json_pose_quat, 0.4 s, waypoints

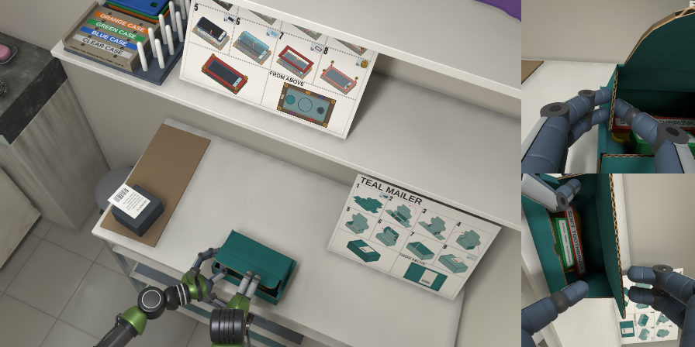R 528 -93 183, 86 -1 -51, 51 -8 86, 38, tips 0 -28 129, 12 27 131, -12 27 130. L 594 35 107, 97 -15 -18, -15 -99 0, 0, tips 0 12 144, 12 -4 146, -12 -5 144. Base. Camera 183 -193 1407, 48 14 -87, 36 -93 5
{"right": {"position": [0.528, -0.093, 0.183], "rotation": [0.338, 0.640, 0.589, 0.360], "gripper": 0.038, "thumb": [0.000, -0.028, 0.129], "index": [0.012, 0.027, 0.131], "middle": [-0.012, 0.027, 0.130]}, "left": {"position": [0.594, 0.035, 0.107], "rotation": [0.048, 0.764, -0.059, 0.640], "gripper": 0.000, "thumb": [0.000, 0.012, 0.144], "index": [0.012, -0.004, 0.146], "middle": [-0.012, -0.005, 0.144]}, "base": [0.000, 0.000, 0.000]}

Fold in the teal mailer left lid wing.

{"right": {"position": [0.554, -0.090, 0.179], "rotation": [0.359, 0.621, 0.604, 0.348]}, "left": {"position": [0.594, 0.035, 0.106], "rotation": [0.047, 0.764, -0.060, 0.640], "thumb": [0.000, 0.008, 0.143], "index": [0.012, 0.003, 0.142], "middle": [-0.012, -0.003, 0.143]}}
